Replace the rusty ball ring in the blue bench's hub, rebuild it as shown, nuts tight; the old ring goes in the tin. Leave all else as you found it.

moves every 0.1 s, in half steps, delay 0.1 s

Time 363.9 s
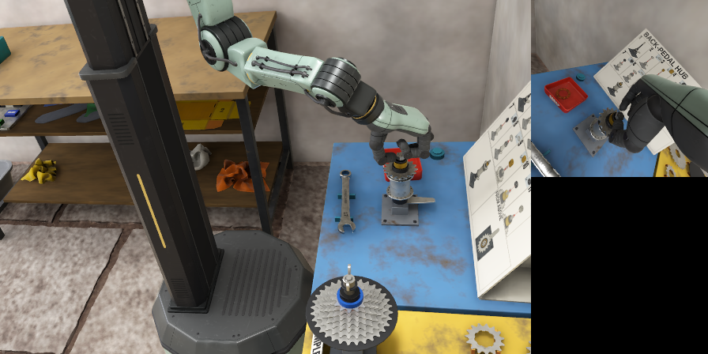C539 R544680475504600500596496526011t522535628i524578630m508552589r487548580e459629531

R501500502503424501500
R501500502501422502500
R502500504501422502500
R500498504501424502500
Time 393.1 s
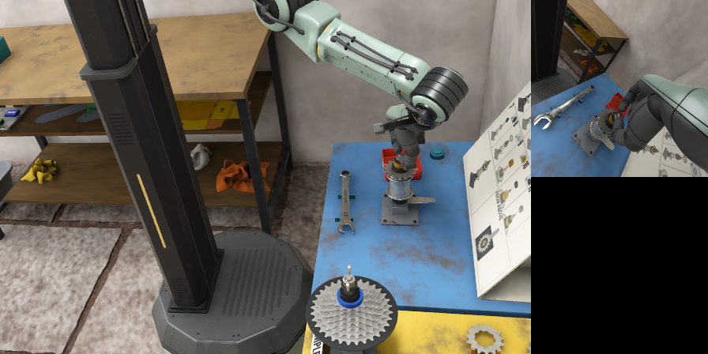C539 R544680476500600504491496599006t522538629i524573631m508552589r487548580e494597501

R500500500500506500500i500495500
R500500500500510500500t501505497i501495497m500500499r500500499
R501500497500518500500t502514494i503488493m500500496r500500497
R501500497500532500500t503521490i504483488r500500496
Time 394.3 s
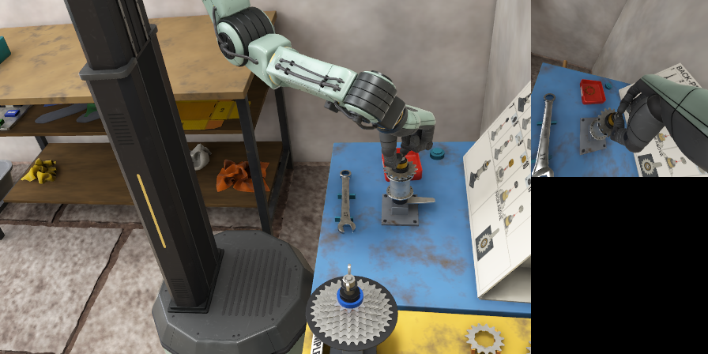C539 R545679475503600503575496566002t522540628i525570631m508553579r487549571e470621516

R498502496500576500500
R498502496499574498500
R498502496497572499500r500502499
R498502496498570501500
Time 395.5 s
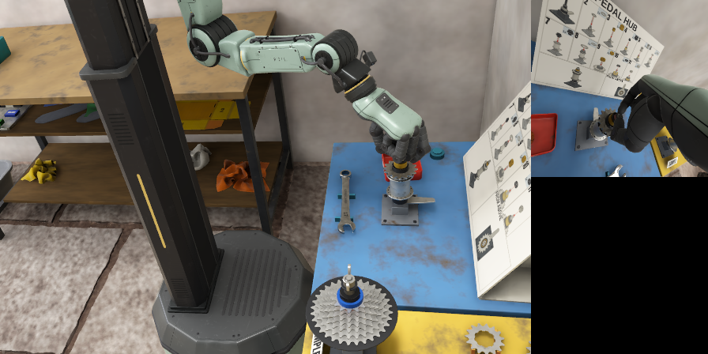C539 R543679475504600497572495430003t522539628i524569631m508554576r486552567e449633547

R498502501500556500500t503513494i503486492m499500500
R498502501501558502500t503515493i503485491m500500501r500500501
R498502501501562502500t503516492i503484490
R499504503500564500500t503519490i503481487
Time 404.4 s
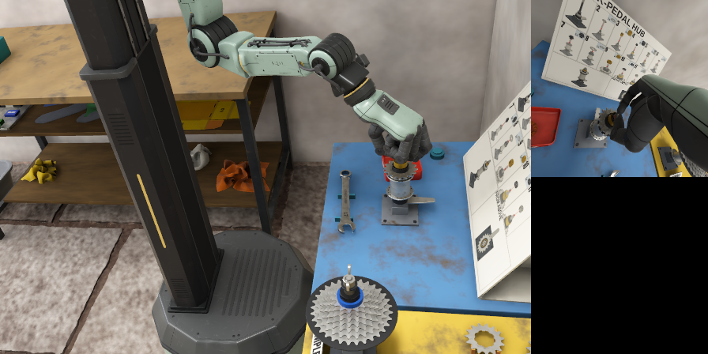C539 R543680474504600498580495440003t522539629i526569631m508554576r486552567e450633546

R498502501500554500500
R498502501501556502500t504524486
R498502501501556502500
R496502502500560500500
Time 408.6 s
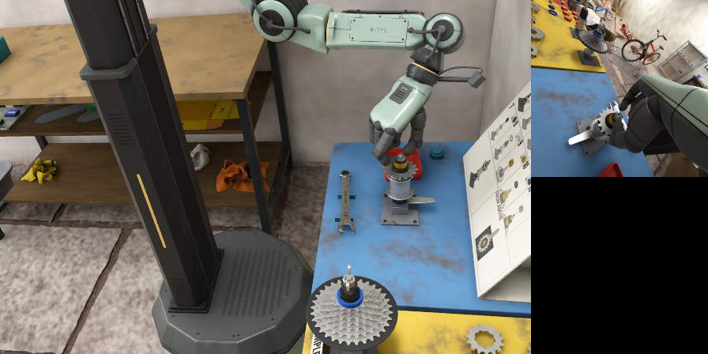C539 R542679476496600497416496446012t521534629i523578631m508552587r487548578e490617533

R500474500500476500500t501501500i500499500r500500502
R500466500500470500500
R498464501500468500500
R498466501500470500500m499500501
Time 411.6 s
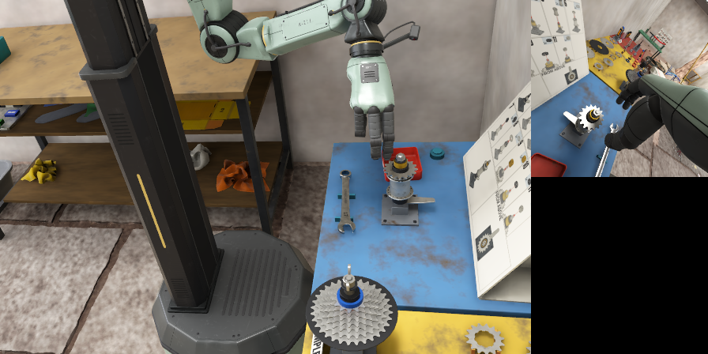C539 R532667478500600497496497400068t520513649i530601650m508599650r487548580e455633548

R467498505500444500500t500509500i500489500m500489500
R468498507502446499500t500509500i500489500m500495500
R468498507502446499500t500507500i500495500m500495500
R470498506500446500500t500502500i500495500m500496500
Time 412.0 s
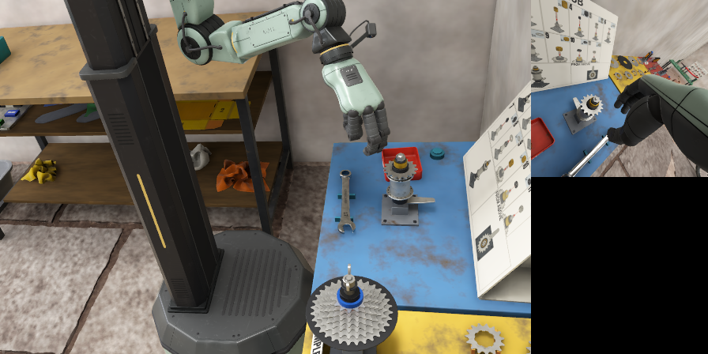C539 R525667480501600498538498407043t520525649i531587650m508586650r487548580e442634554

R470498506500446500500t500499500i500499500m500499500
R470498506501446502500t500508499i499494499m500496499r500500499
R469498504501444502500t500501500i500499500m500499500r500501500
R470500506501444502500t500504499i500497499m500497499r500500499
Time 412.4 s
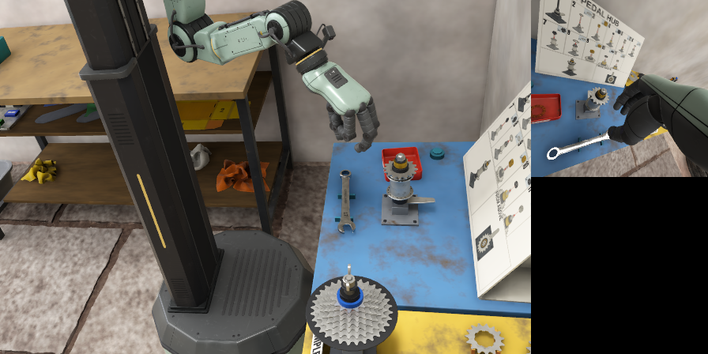C539 R518666481501600499576499435032t520530648i530581650m508583650r487548579e436634559

R468500507501444502500t500498500i500502500m500501500r500500501
R470500506501446502500
R471504505503448501500
R481520503503456501500
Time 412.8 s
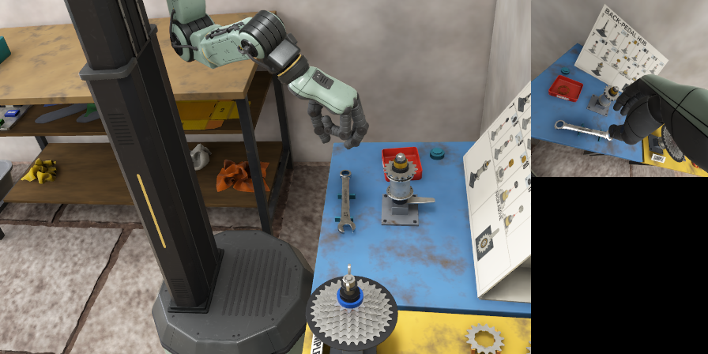C539 R511666483501600499596499471033t519530648i530582650m508583649r487548580e438634557

R492542502501466502500
R503570501501478502500
R513592498501488502500
R521602496
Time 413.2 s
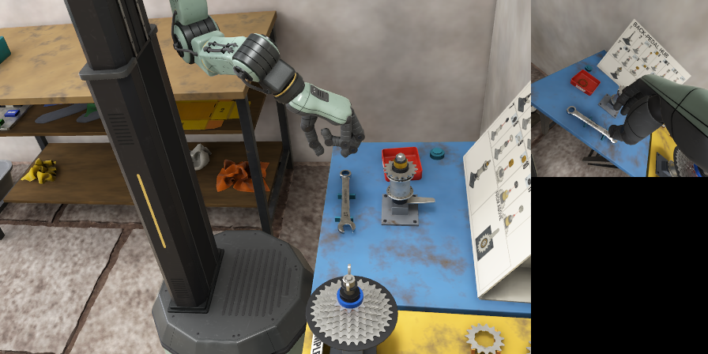C539 R509675483500600500600500493034t519530648i530583650m508583649r487548580e439634555

R522600496
R516578496
R511552499
R506528499
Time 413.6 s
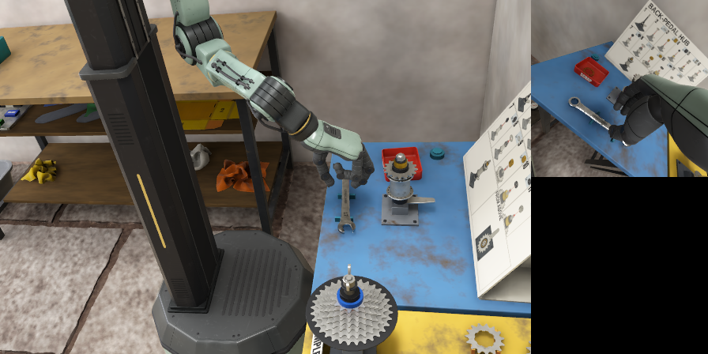C539 R514697482500600501600500495034t519530648i530583650m508583649r487548580e440634552

R502510499
R500502500
hold
hold
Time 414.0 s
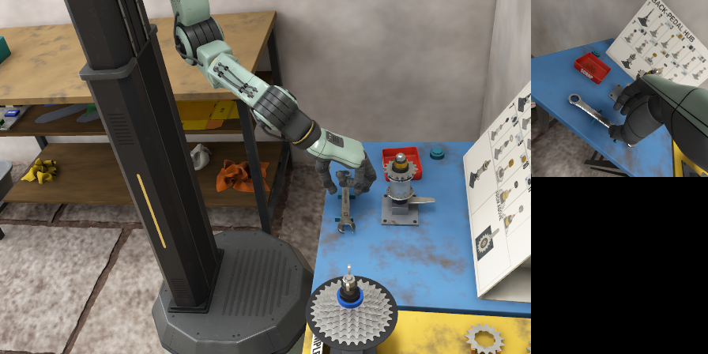C539 R514699482500600500600500495034t519530648i530583650m508583649r487548580e440634552

hold
R498518505500504500500
R498536510500510500500
R496544511500510500500
R496542509500508500500
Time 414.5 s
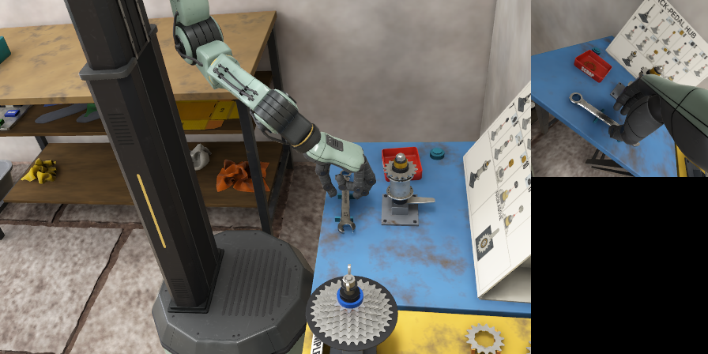C539 R514704483500600500600500490034t519530648i530583650m508583649r487548580e439634554

R497532504
R500518500
R502510499
R500510500
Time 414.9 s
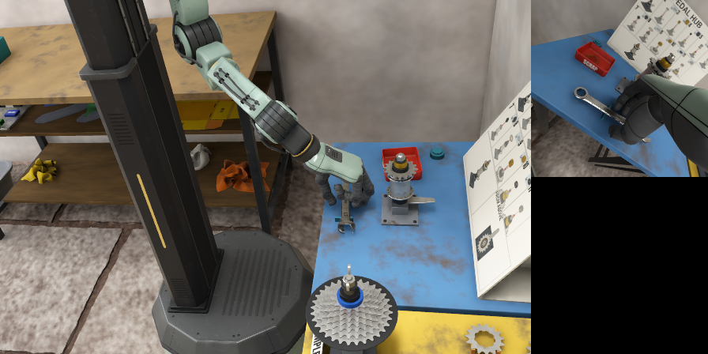C539 R514710484500600501599500488034t519530648i530583650m508583649r487548580e439634554

hold
hold
hold
R501498502
R501494502t500499501
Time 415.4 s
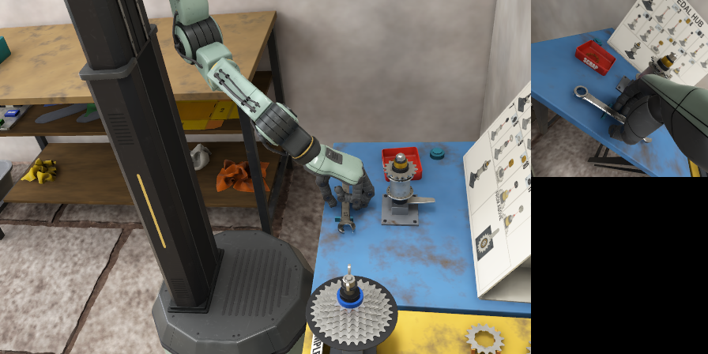C539 R514711484500600500599500488033t520530648i530583650m508583649r487548580e439634554

R500494500
hold
hold
hold
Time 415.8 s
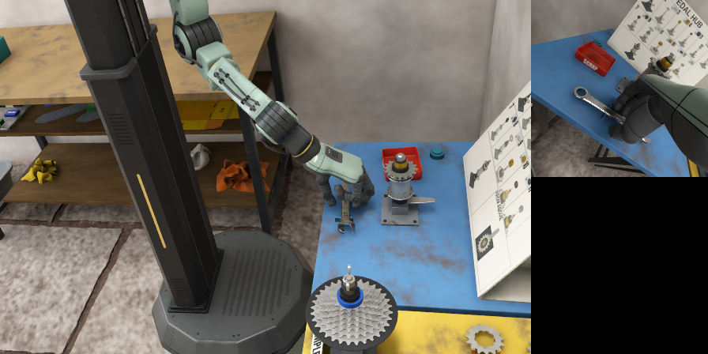C539 R514710484500600500599500488035t520529649i530583650m508583649r487548580e439634554

Rt500505499i500498500m500497500
Rt500507499i500496500m500496500
Rm500496500
Rt500504500i500496500m500496500
Rt500503500i500496500m500496500
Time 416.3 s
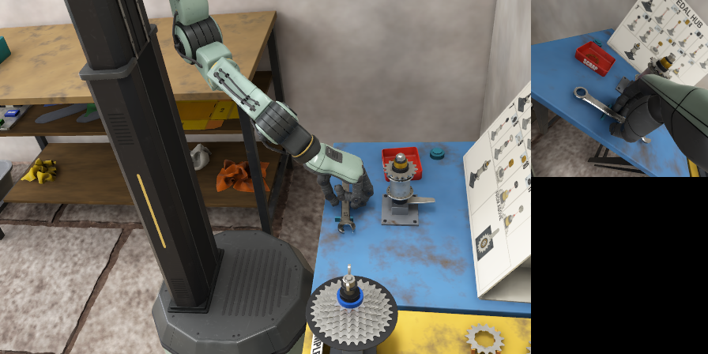C539 R514710484500600500599500488025t520535648i530579650m508579649r487548580e439634554

Ri500496500m500496500
Rt500503500i500496500m500496500
Rt500503500i500496500m500501500
Rt500503500i500496500
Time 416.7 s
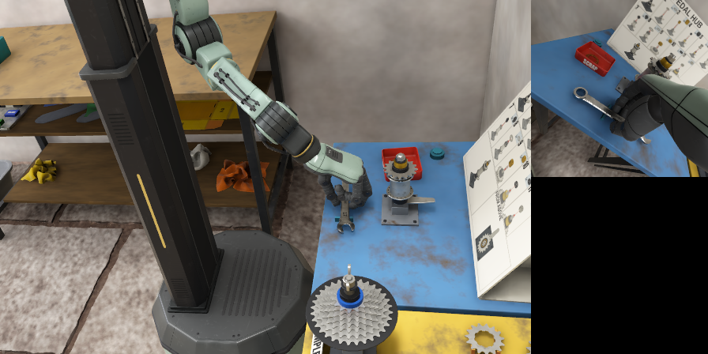C539 R514710484500600500599500488017t520539648i530574650m508575650r487548580e439634554

Rt500504500i500501500m500502500
Rt500504499i500498499m500496499r500500499
Rt501513496i499494498m500491498r500500497
Rt502521492i498488496m500488496r500500496
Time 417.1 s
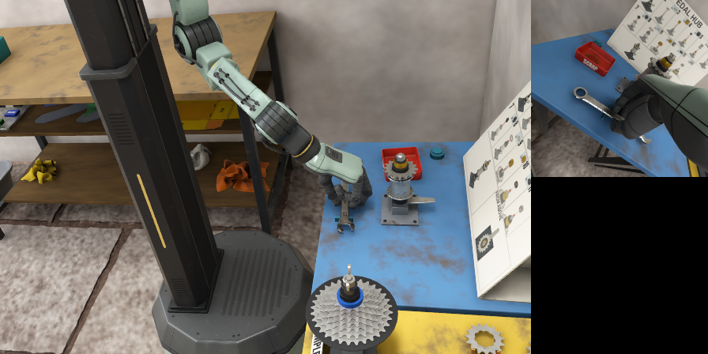C539 R514710484500600500599500488015t520541649i531574650m508575649r487548580e439634554

Rt502522492i498487496m499489496
Rt502523492i498487496m499489496r500500496
Rt502522492m499489495
Rr500500497
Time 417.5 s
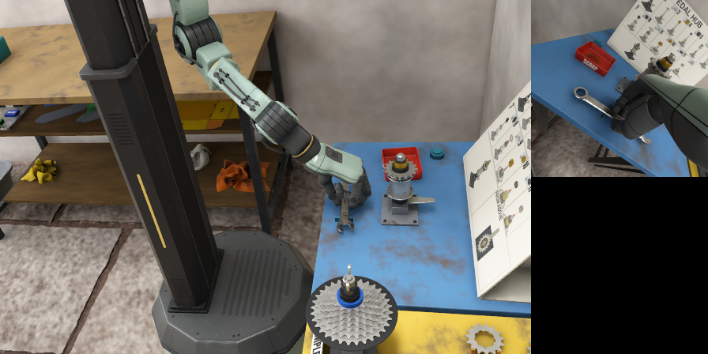C539 R514710484500600500599500488012t520542648i530572650m508573649r487549574e439634554

Rr500501497
hold
Rr500501497
hold
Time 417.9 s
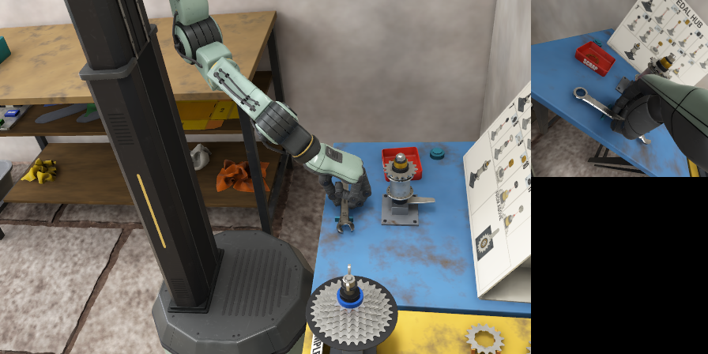C539 R514710484500600500599500488012t520542648i530572650m508573649r487550571e439634554

Rr500501497
hold
hold
R500492500r500501499
R500486500
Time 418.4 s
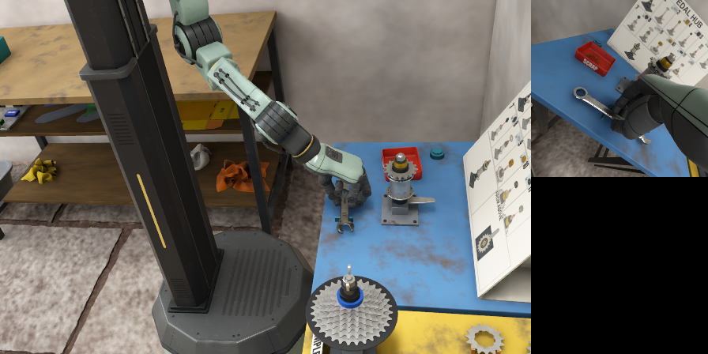C539 R514710484500600500599500488012t520542648i530572650m508573649r487551568e439634554

R500476500
R500468500
R500460500
R500456500
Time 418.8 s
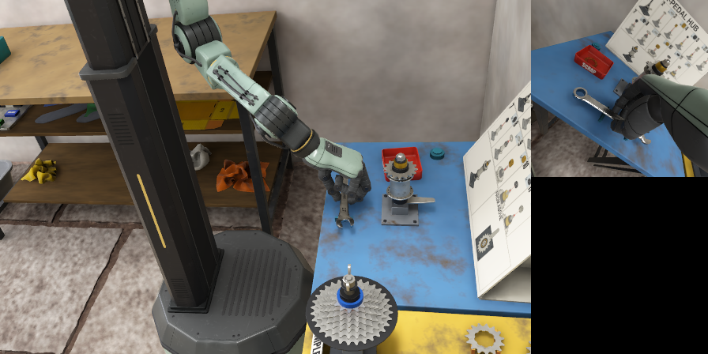C539 R514706484500600500599500488012t520542648i530572650m508573649r486551568e439634555

R500456500
R500456500500500500500
R500456500
R500454500
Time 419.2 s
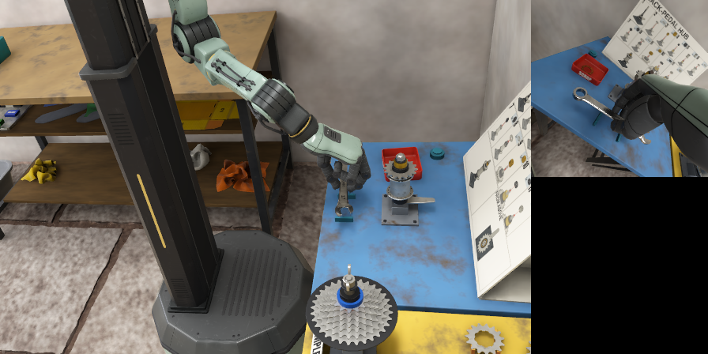C539 R514697484500600500599500488012t520542648i530572650m508573649r486551568e438635556

R500454500
R500456500
R500456500
R501454502
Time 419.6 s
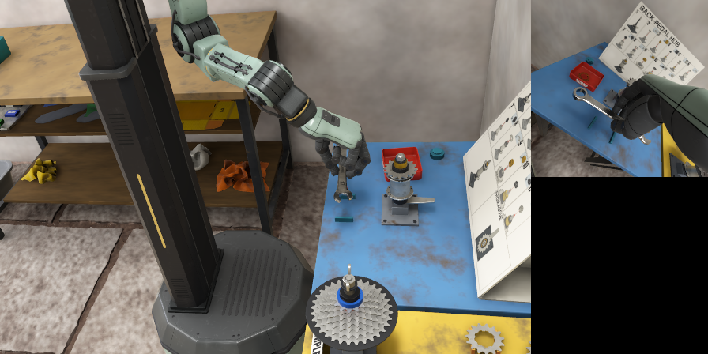C539 R514686484500600500599500488012t520542648i530572650m508573649r486551568e438635556

R501454502
R504456503
R508458507500500500500
R514460511
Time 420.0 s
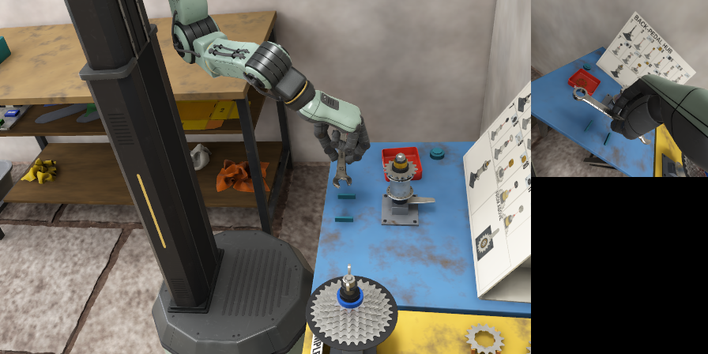C539 R514677484500600500599500488012t520542648i530572650m508573649r486551568e439634555

R521468516
R527476522499500498500
R529486526
R531494527
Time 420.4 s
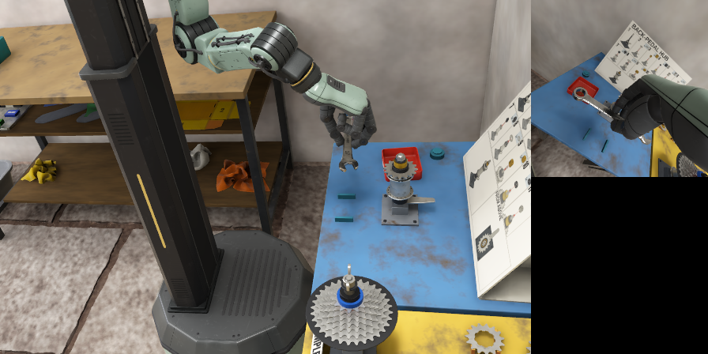C539 R519670489501600499599499487012t520542648i530572650m508573649r486551568e439634555

R534498528501502497500
R534498528
R531498527
R531498527
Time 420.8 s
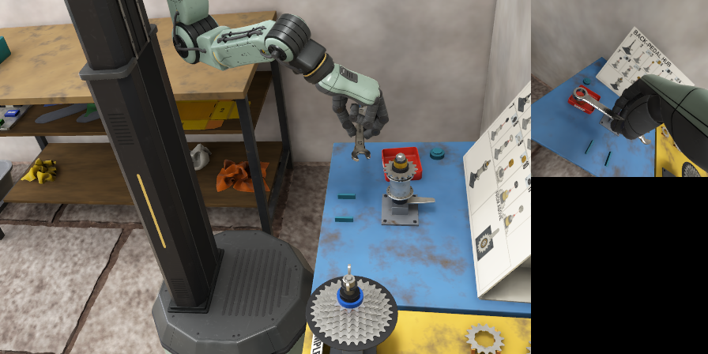C539 R527670495501600500599499486012t520542648i530572650m508573649r486551568e439634555

R532498529501500497500
R534498528
R534498528
R534498528499502498500
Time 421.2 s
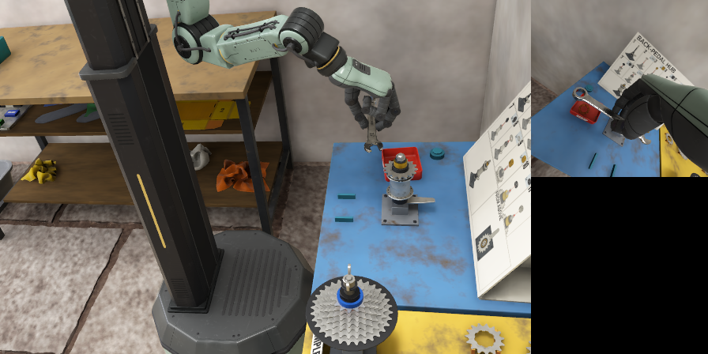C539 R533670500502600500599498486012t520542648i530572650m508573649r486551568e439634555

R533498526
R532502524501500497500
R529512514501500497500
R524522504
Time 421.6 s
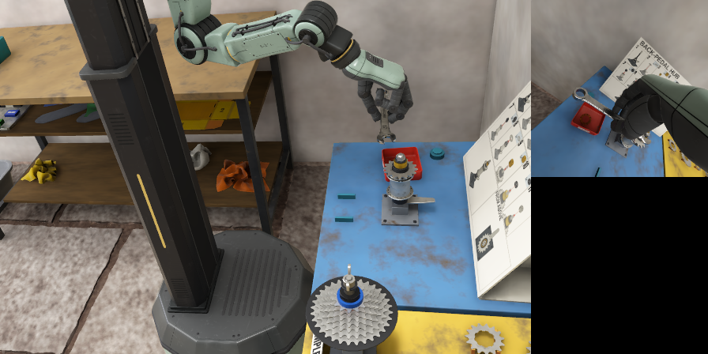C539 R542671506503600500599497486012t520542648i530572650m508573649r486551568e441634554

R515524495
R505518488
R500510491
hold
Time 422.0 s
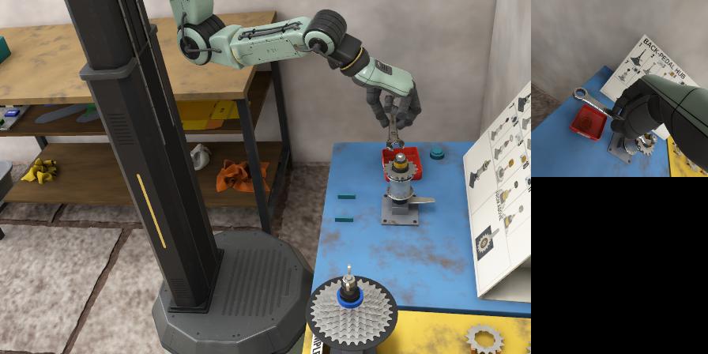C539 R545676505503600500599497485012t520542648i530572650m508573649r486551568e442634553

hold
R500498500
hold
hold
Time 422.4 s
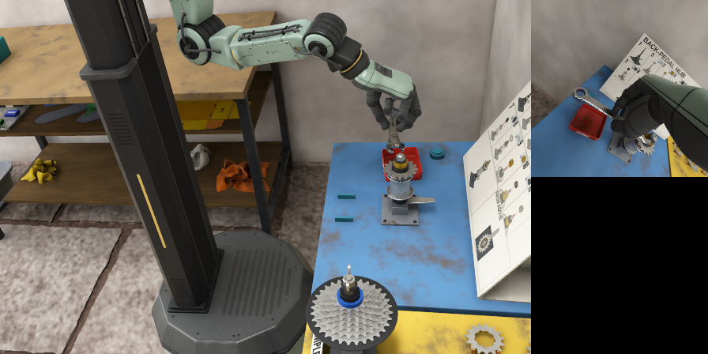C539 R545676505504600500599496485012t520542648i530572650m508573649r486551568e442634553

hold
R499498494
R501498488499502498500
R503498487
R502498490
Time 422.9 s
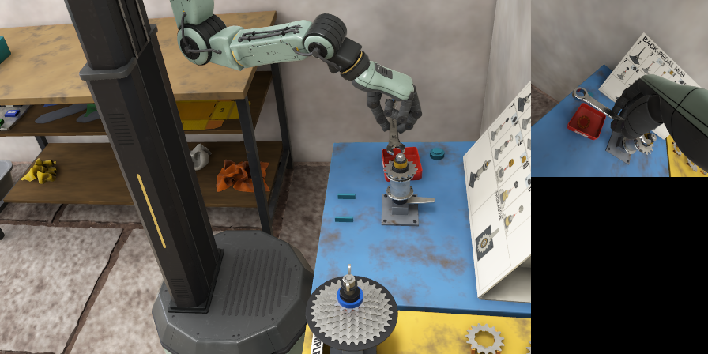C539 R545676503504600499599496485012t520542648i530572650m508573649r486551568e443634553

R500496491
R500498491
R500498491
R502498490498500501500
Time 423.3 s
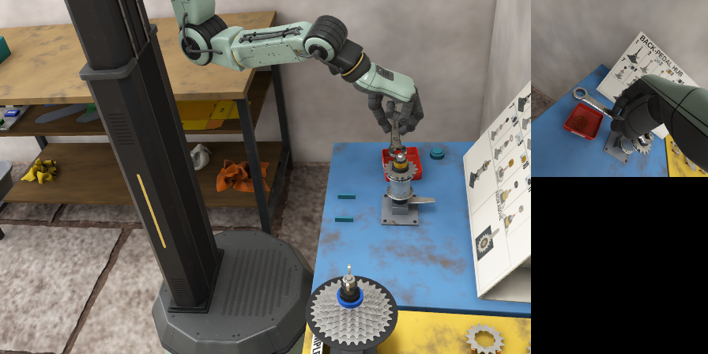C539 R545676501504600500599496485012t520542648i530572650m508573649r486551568e444634552

R502498495
hold
hold
R498496501
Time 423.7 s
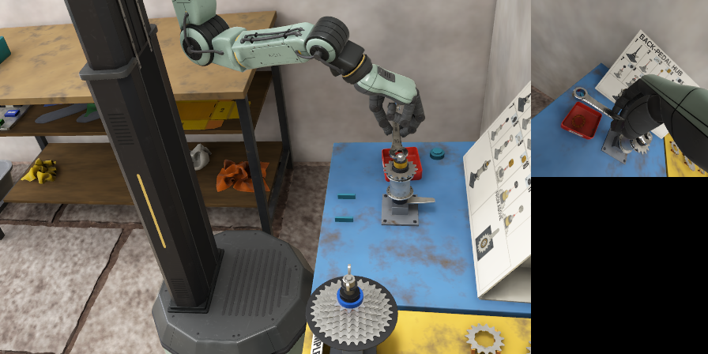C539 R545676500504600499599496485012t520541648i530572650m508573649r486551568e444634551

hold
R499498498
R501500493
R501498488
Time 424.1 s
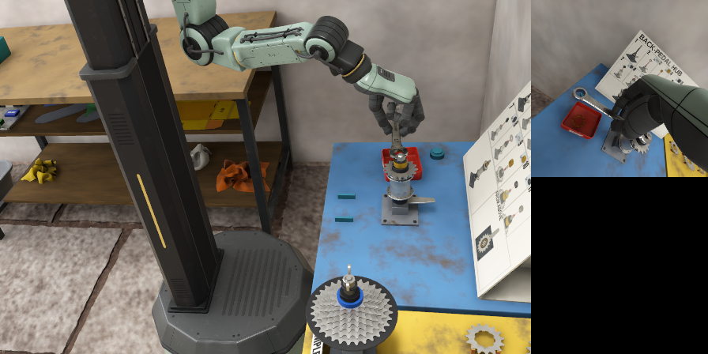C539 R545676500504600499599496485012t520542648i530572650m508573649r486551568e445634551

R501498488
R500498491
R501498493
R500498496
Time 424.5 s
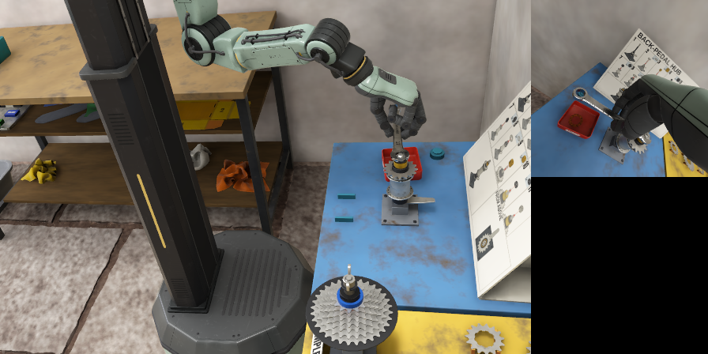C539 R546676497504600499599496485012t520541648i530572650m508573649r486551568e446634550

hold
R501498497500502500500
R504498498500504500500
R505498497500508500500
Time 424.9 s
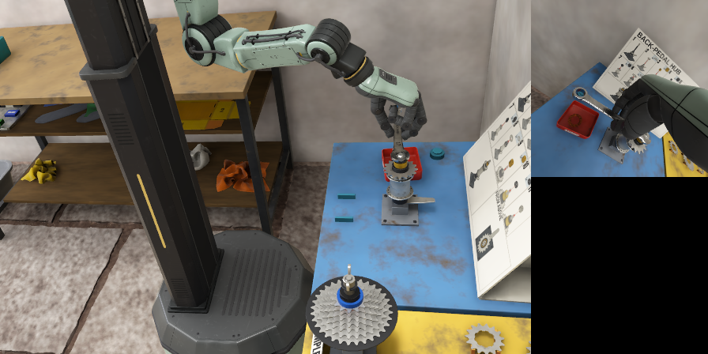C539 R546676497504600499599496484012t520541648i530572650m508573649r486551568e446634550

R505498497500510500500
R508496498500512500500
R512496496500516500500
R515496495499518498500
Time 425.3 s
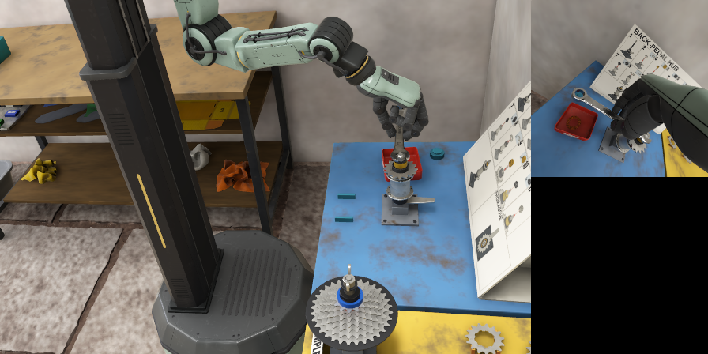C539 R547676497503600499597497476012t520541648i530571650m508572649r486551568e446634550

R519496493499522498500
R524498490499528498500
R530496488497536499500
R532496484497542499500
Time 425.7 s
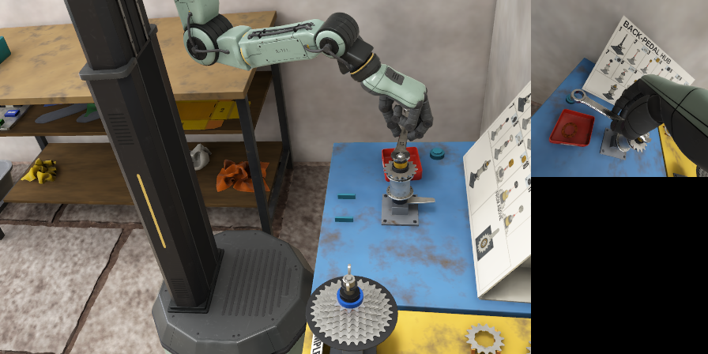C539 R550677496503600499592496461012t520541648i530571649m508572649r486551568e447634550

R534496479499544498500
R528496479499536498500t503524491i499491496m499491496
R517494485499522498500
R509496491499512498500
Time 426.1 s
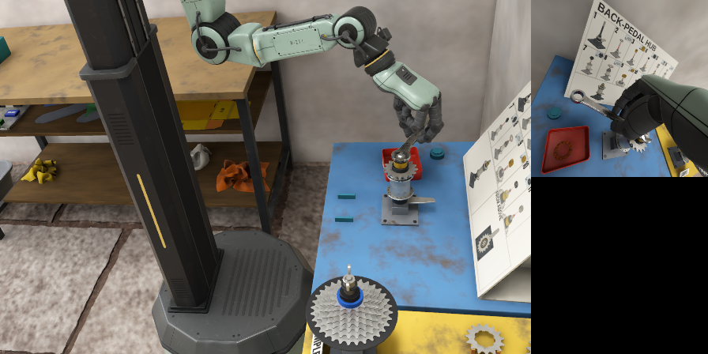C539 R556677493503600498577496436012t519540648i530570649m508572649r486551568e452633549

hold
hold
R497496499498488501500
R492494506498478501500
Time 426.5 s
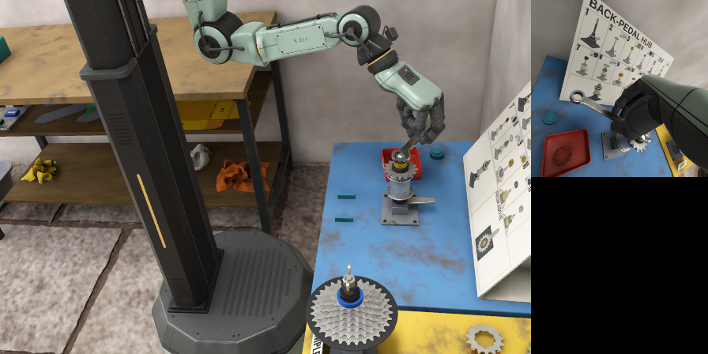C539 R557677493503600497574496433012t519540648i531570649m508572649r486551568e453633549

R494496505499486498500
R498498505
R501498511
R504498513
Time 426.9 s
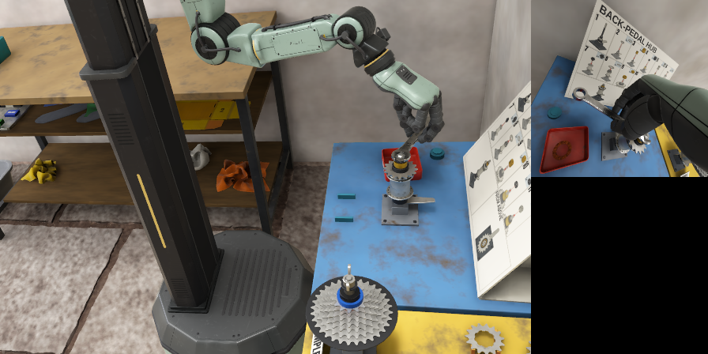C539 R556676494503600497580496440012t520541648i531572649m508572649r486551568e451633549

R505498515
R506496517
R507496519500498500500
R507498519
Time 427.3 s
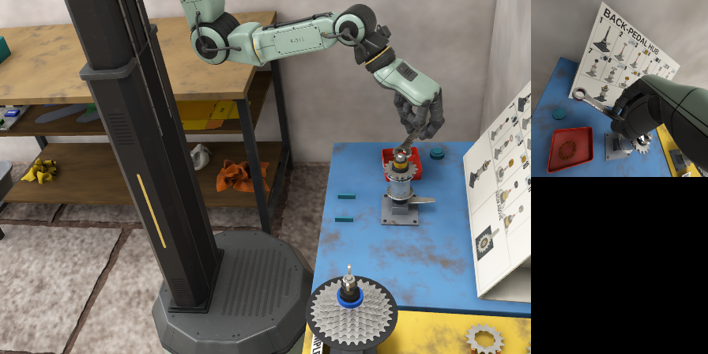C539 R557676498503600497580496440012t520541648i531572649m508572649r486551568e451633550

R506498517
R505498515
R503496510
hold
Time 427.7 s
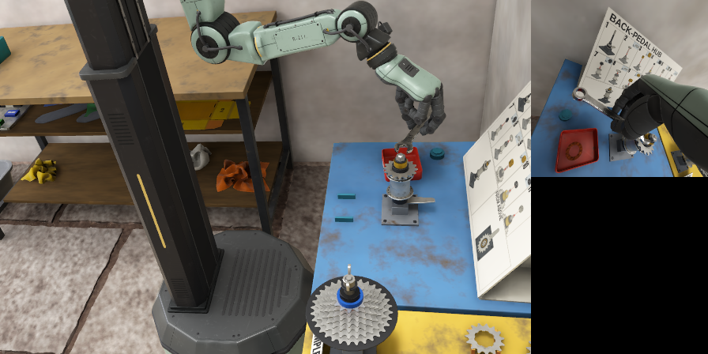C539 R558676501503600497580496440012t520541648i531572649m508572649r486551568e451633551

R500498500
hold
hold
hold
R501484502
